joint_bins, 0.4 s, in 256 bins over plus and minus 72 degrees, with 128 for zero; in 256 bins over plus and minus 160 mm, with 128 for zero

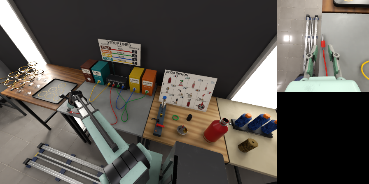R joints 32 81 76 77 24 -55 -46, 690 -313 69, 56 4 -82, 7 -100 0, 33. Torso joints 714. Base. Head -73 45. Camera -22 92 857, 21 -68 -71, -96 -29 0

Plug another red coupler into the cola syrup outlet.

127 123 135 135 129 133 126 88 128 128 128 128 128 128
